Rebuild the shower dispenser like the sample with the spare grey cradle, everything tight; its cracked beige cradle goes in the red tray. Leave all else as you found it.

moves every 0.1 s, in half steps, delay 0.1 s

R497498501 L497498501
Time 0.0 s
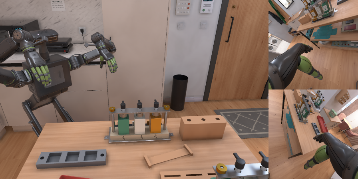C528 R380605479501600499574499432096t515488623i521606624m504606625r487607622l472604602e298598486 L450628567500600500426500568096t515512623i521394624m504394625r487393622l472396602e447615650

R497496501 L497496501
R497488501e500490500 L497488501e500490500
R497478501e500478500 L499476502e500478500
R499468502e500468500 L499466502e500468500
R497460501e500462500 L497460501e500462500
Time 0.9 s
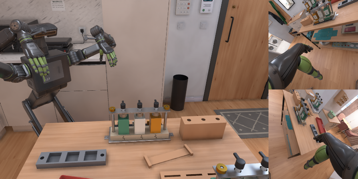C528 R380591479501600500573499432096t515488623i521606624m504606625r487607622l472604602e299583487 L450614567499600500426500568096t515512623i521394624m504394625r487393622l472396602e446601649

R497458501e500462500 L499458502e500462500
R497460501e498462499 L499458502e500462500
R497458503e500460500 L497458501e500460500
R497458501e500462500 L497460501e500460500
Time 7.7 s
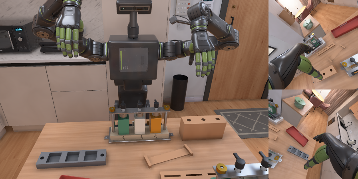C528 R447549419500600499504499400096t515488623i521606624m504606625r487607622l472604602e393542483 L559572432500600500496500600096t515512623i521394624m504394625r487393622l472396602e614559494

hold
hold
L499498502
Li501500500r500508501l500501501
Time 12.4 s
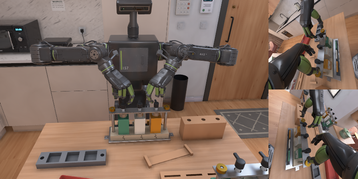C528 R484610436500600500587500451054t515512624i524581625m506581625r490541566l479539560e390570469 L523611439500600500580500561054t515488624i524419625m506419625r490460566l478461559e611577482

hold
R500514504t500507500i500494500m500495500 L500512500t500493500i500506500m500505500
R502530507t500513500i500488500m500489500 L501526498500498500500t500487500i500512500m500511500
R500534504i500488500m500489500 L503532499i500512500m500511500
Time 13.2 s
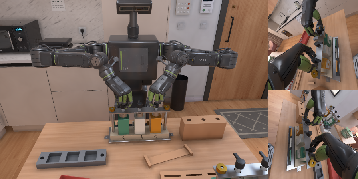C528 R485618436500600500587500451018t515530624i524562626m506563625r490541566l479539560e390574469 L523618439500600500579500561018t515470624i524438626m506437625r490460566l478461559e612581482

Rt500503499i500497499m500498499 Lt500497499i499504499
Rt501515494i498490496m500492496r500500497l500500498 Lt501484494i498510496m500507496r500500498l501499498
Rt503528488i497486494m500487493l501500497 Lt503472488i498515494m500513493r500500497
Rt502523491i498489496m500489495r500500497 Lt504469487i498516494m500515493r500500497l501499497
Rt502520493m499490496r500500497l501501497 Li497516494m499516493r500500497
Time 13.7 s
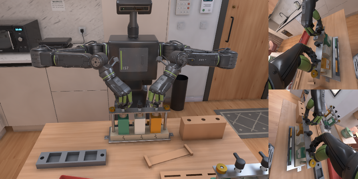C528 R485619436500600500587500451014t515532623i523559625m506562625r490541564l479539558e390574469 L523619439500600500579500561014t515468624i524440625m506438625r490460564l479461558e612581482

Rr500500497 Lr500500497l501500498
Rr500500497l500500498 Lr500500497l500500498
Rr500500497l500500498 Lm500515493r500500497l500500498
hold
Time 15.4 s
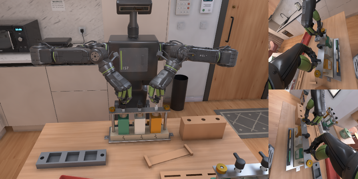C528 R485611437500600500587500451000t516546619i523553623m505552620r490543556l478542551e390571469 L523611439500600499579501561013t515468624i523440625m506438625r489458556l478458551e611577482

Rt499487505i500507502m501508505r501497510l501497509
Rt499488506i501507503
Rt499489504
Rt500495502l500500502
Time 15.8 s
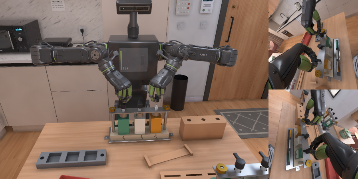C528 R485611436500600500587500451003t515539623i523557624m506557624r490540563l479539557e391571469 L523611439500600500579500561013t515468624i523440625m506438625r489458556l478458551e611578482

Rt500491500i500507500m500508501
R499496502t500482500i500516499m500517500
Ri500515500m500516500 L500500500
R499496502
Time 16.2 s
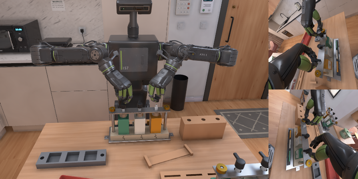C528 R485611436500600500587500451031t515524624i524570625m507570625r491540566l479539559e391571469 L523611439500600500579500561013t515468624i523440625m506438625r489458556l478458551e611578482

R499496502
hold
hold
R501496503
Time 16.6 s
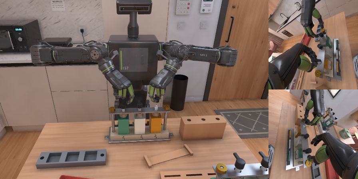C528 R485611436500600500587500451044t515517624i524576626m507577625r491540566l479539559e391571469 L523611439500600500579500561013t515468624i523440625m506438625r489458556l478458551e611578482

R501492503
R499482502
R498478506
R499492513
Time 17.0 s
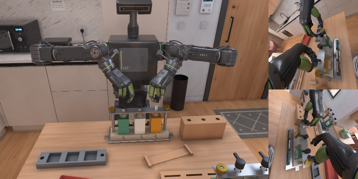C528 R485608436500600500587500451044t515517624i524576626m507577625r491540566l479539559e391570469 L523611439500600500579500561013t515468624i523440625m506438625r489458556l478458551e611578482

R499510515
R499520502
R499522491 Lt502471487m500516492l500500499
hold
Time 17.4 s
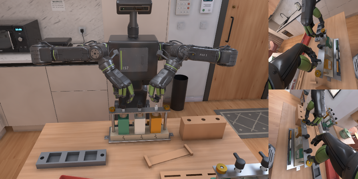C528 R485611437500600500587500451044t515517624i524576626m507577625r491540566l479539559e390571469 L523611439500600500579500561013t515468624i523440625m506438625r489458556l478458551e611578482

R500502500
hold
hold
hold
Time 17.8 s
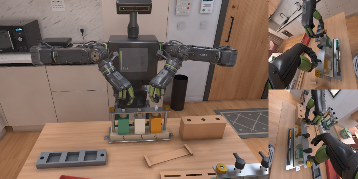C528 R485612436500600500587500451044t515517624i524576626m507577625r491540566l479539559e390572469 L523611439500600500579500561014t515468624i523441625m507438625r489457556l478458551e611578482

hold
R500510500t500509500i500490499m500492500
R500522500t500513500i500487499m500488500
R499528502t500512500i500487500m500488500
R499524502t500511500i499496500m500489500
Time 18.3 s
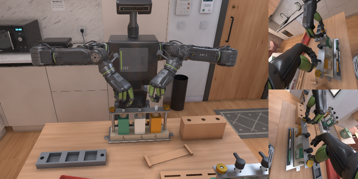C528 R485614436500600500587500451030t515524624i524568625m507570625r491540566l479539559e390573468 L523611439500600500579500561013t515468624i523441625m507438625r489457556l478458551e611578482

R499516502t500503500i499495500m500495500
R499508502t500499500i500499500m499500500
Rt502514495i499491498m499494497r500501499l500501499
Rt504530487i498485494m499487493r500500497l501500498
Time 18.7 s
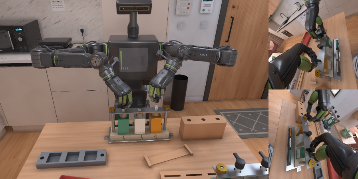C528 R485618436500600500587500451018t515529625i524562626m506563626r491540566l479539559e390575468 L523611439500600500579500561013t515468624i523441625m507438625r489457556l478458551e611578482

Rt504530487i497484494m500486493l501500497
Rt503527489m500487494r500500497l501500497
Rr500500497
Rl500500498
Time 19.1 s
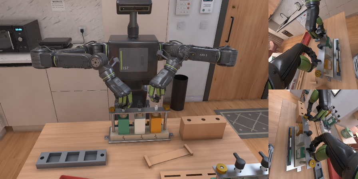C528 R485619436500600500587500451013t515533623i524560625m506561624r491540562l479539556e390575468 L523611439500600500579500561013t515468624i523441625m507438625r489457556l478458551e611578482

Rr499500497l500500498
hold
Rr500501497l500501498
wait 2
Rr499501498l500501498 L530502488500490500500
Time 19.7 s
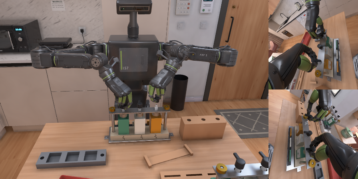C528 R485619436500600500587500451013t515533624i524560625m506561625r491541558l479540553e390575468 L523611439500600500579500561013t515468624i523441625m507438625r489457556l478458551e611578482

R501494503 L561508474500480500500
R501488503 L579518466499474502500
R501482503r500502499l500501500 L585526464499472502500
R500480504 L585534464500472500500
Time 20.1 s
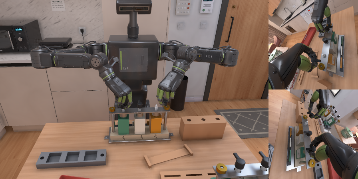C528 R485618436500600500587500451013t515533624i524561625m507561625r490541556l478541551e390575468 L537614432499600500569501573013t515468624i523441625m507438625r489457556l478458551e618581491

R501472503t504530487i497483493m499485493 L583540463500472500500
R501462503t505533484i497481492m499483491 L578546466500470500500t504471487i498514494m499517491
R498468506t505532485m499483492 L576552469498470499500e515514527
R499482504t503525490i497485495m499486494l500500499 L572558468498472499500e512512524
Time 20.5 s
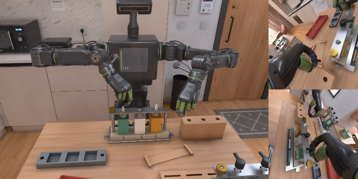C528 R485613436500600500587500451013t515533623i525560625m507561625r490543556l478542551e391573468 L553623425499600500554500584013t515468624i524441625m507438625r489457556l478458551e621585497

L569560466500472500500
L563566469500470500500
Rt503524490i496486494m499487494 L560568472498470499500
Rt503523492i496487495m499488495 L559574474498470499500t504470487i497512495
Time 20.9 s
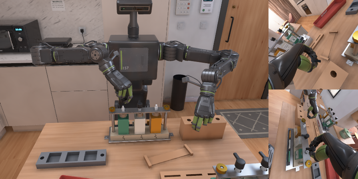C528 R485611436500600500587500451013t515533623i525560626m506561625r490543556l478542550e391572468 L570639417499600500531500595013t515469624i525442625m508438625r489457556l478458551e623589502

Rt503522492m499489495 L556574477500472500500
L548572480500474500500
L537564482498476499500
Rt503524491 L521546491498486499500
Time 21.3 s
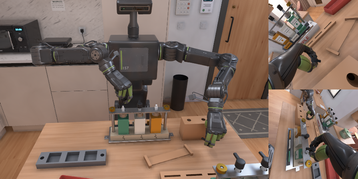C528 R485611436500600500587500451013t515532624i524560625m506560625r490543556l478542550e391572468 L582655412499600500511500599013t515468624i525442625m508438625r489457556l478458551e623594501

Rt503525490i498485494m500488495 L505528498
Rt503526489 L497514501
R497498503i497485494m500488494 L497508503
hold
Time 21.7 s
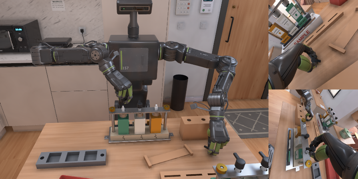C528 R485611436500600500587500451012t515533624i525560625m506560625r490543556l478542550e391572469 L584662411499600499507501600013t515468624i525442625m508438625r489457556l478458551e622596500

Rt503525490
hold
hold
R477498521500506500500
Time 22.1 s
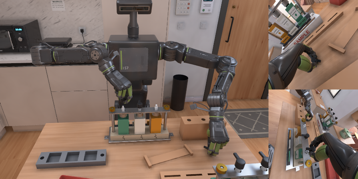C528 R485611436500600500587500451013t515533624i524560625m506560625r490543556l478542550e391572469 L584662411499600499507501600013t515468624i525441625m508438625r489457556l478458551e622596500

R450500541498512499500e453498544 Lt505470487m497517491
R428508543498516499500e438504562 L497500503e500494496
R416520534500518500500t503529487i497483493m499487493
R420538519500518500500t503532485i497482492m499485492l501500501
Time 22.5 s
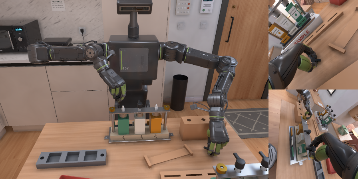C528 R473613443500600499582499443013t516533624i524560625m506560625r490543556l478542550e378574481 L584662411499600499507501600012t518467623i525441625m503439624r489457556l478458551e622595500

R427558506500516500500t502525490i497485494m500488495l501500500 Lt502472488i496513495m502515493
R439572498500516500500
R449578493500518500500t502525490
R459582491500518500500t502525490 Lt500472488i497514495
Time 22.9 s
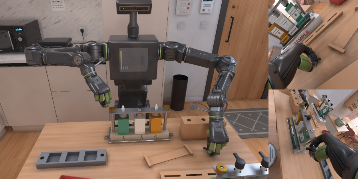C528 R458626444500600499574499433012t515533623i524559625m506561625r490543556l478542550e370582493 L584662411499600499507501600012t518467623i524441625m504439624r489457556l478458551e622595500

R464586488500518500500t502524491i497486495
R469590486500518500500t502523491i497487495m500488494
R473590485498518499500t503524490i497486494
R480582486498516499500t503526489i496485494m500487494e501520498
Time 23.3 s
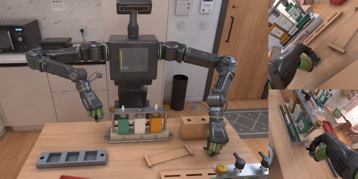C528 R451646441501600499564499423012t515533624i525559625m506561625r490543556l478542550e368589496 L584662411499600499507501600012t518467623i524441625m504439624r489457556l478458551e622595500

R485572490498514499500t504530487i496483493m499485493
R493550495t504533484i496482492m499483491 Lt499472488i497515494m501516491
R497530501499504502500t504531486i496483492m499484492
R499516502t503523491i497487494m500488494
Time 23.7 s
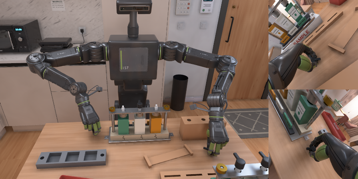C528 R448660439501600499558498418012t515533623i525559625m506561625r490543556l478542550e369592495 L584662411499600499507501600012t517467623i524441625m504439624r489457556l478458551e622595500

R500510500
Ri497486495
Rt502525490
Lt499473488
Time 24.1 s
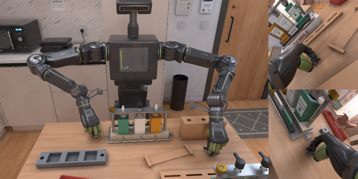C528 R448662438500600499557499418012t515533623i524560625m506561625r490543556l478542550e369593495 L584662411499600499507501600012t517467623i524441625m505438624r489457556l478458551e622595500

Ri497484494m500487494
R499498502
R499502502
R499504502
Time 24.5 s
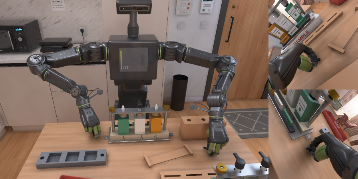C528 R448662438500600498557499418012t515533623i524559625m506561625r490543556l478542550e369593495 L584662411499600499507501600012t516467623i524441625m505438624r489457556l478458551e622595500

hold
Rt503528488m500486493
Rt504531486i496483492m499484492
Rt505534484i496481492m499483491
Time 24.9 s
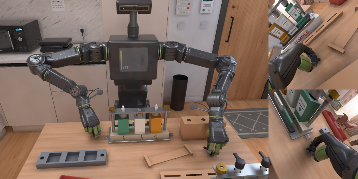C528 R448662438500600498557498418012t515533623i524559625m506561625r490543556l478542550e369593495 L584662411499600499507501600012t516467623i524441625m505438624r489457556l478458551e622595500

Rt503526489i497486494m499487494
Rt501509497i499495498m501496498 Lt499473488m501517491
R501500503t500499500i500502500m501501500
Rt500496500i500504500m501503500
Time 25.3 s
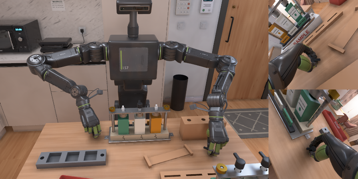C528 R448662438500600498557498418012t514533623i525559625m505561625r490543556l478542550e369593495 L584662411499600499507501600012t515467623i524441625m505438624r489457556l478458551e622595500

R499498502t500495500i500505500m501505500 Li497512495
Rt501484500i501517500m501516500r500498504l501498502
R499496502t501484500i499517500m500516500r500499504l500498505 Lt506472489m498519491
R501484503t501488500i499512500m500510500r500498507l500499504
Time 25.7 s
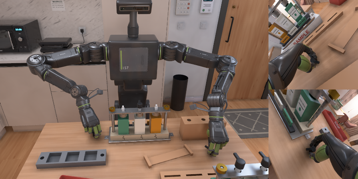C528 R448662438500600499557499418026t514526624i525567625m507568625r490543556l478541551e369593495 L584662411499600499507501600012t510467623i524444624m508437625r489457556l478458551e622595500

R502468501t500497501i498502500r500500504l500499506 Lt508472489
R505444493500494500500t500501501m500498500r500500503
R508420486500488500500r500500502l501499504 Lt509471488
R513406482500488500500t500502500r500500502
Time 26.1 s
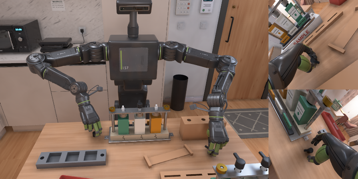C528 R449653437500600499559499420047t515516624i523577625m506577625r490541563l478539558e369589495 L584662411499600499507501600012t510468623i524444624m508437625r489457556l478458551e622595500

R518402481500488500500r500500502
R525404480500486500500r500500502e515464473 Lt508478492i498506498m498517492r500499499
R531404480500486500500r500499501e523460464 Lt508480493i498505498m498516493
R538408480502486501500r500499501
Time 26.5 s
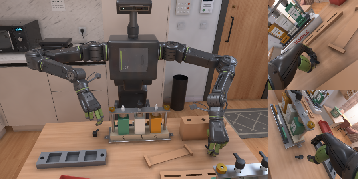C528 R453632433500600498567499426045t515517624i523577625m506577625r490541565l479539560e372581489 L584662411499600499507501600013t513468623i524443625m507437625r490457556l478458551e622595500

R546412481502486501500 Lt506478492i498507497
R558418482500486500500 Lt503480493m499514493
R570428484500486500500
R582444489500486500500
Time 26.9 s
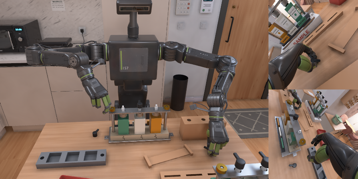C528 R465614428500600499575499433045t515517624i523577625m506577625r490540566l479539560e381574478 L584662411499600499507501600013t517468623i524442625m506438624r490457555l478458550e622595500

R589462496500486500500e565468442
R595484504500486500500e568474445
R596500513500488500500e569484449
R593512525499488497500e567494455
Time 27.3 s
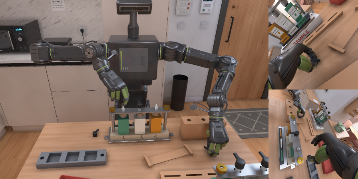C528 R485608428499600500581500442045t515517624i523577625m506577625r490540566l479539560e396568465 L584662411499600499507501600013t517468623i524442625m506438624r490457555l478458550e622595500

R585520535499486497500e559498463
R564518544500488500500 Lt500480494
R540512546500492500500
R516504532
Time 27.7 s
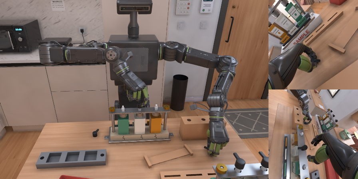C528 R502611435499600500586501450045t515517624i523577625m506577625r490540566l479539560e406567459 L584662411499600499507501600013t517468624i524442625m506438624r490457555l478458550e622595500

R502500511
hold
hold
Lt500480492i499506498
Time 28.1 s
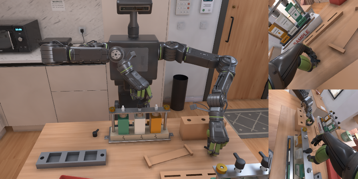C528 R504612437500600500587500450045t515517624i523577625m506577625r490540566l479539560e407567459 L584662411499600499507501600013t516468624i523442624m506438624r490457555l478458550e622595500

R499498504
R499500504t500506500i500495500m500495500
R497510503500498500500t500512500i500489500m500488500
R495522502i500489500
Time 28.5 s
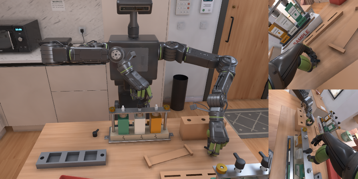C528 R504612438500600500587500450039t515520624i523574625m506574625r490540566l479539560e407568459 L584662411499600499507501600013t516468623i524442625m506438624r490457555l478458550e622595500

R495526502t500511500i500489500m500488500
R497522503t500502500i500499500m500499500
R499516502t501513496i499494498m500494497r500500498l500501498
R499510502t502522491i499490496m499490495r500500497l500500497
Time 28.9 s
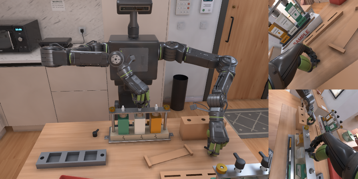C528 R504617438500600500587500451018t515530625i523563625m506563625r490540566l479539560e406570459 L584662411499600499507501600013t516468623i524442625m506438624r490457555l478458550e622595500

Rt502526490i499488496m499487495l501500497
R497502503t503527489i498487496m499486495r500500497l501501497
Rt503527488i498487496m500485494r500500497l501501497
Rt503528488
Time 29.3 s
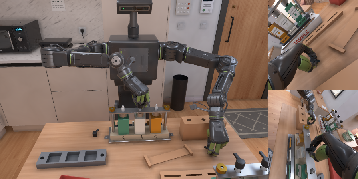C528 R504618438500600500587500451014t516533623i524562624m506562624r490540563l479539556e406571459 L584662411499600499507501600013t516468623i524442625m506438624r490457555l478458550e622595500

Rr500500497l500500498
Rl500500498
Lt499481494
Rr500501498l500501498
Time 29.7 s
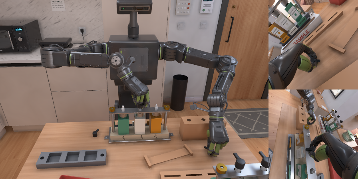C528 R503618438500600500587500451014t516533623i524562624m507562625r490540559l479540553e406571459 L584662411499600499507501600013t516468623i524442625m506438624r490457555l478458550e622595500

hold
hold
Rr499501499l500501499
Lt501480493
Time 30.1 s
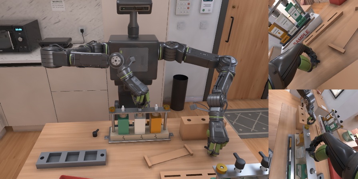C528 R503618438500600500587500451014t516533623i524562624m507562625r490542557l478542551e406571459 L584662411499600499507501600013t515468624i524443625m506438624r490457555l478458550e622595500

hold
Rr500501499
hold
R499500502
R499496502
R499492502
R497486503t501524490i497489496m498487494r500501499
R497480503t500518493i498492497m499490495
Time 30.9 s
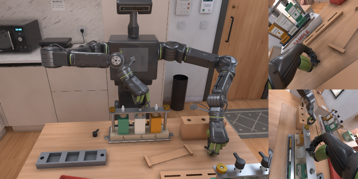C528 R504618438499600500587501451014t516533623i524562625m507563625r490542556l478542551e406570459 L584662411499600499507501600013t515468624i524443625m506438624r490457555l478458550e622595500

R497476501t500521492i498490497m499489495
R499466502t501524490i498488496m500487494
R499460502t501527488i497487495m499485493
R499470502
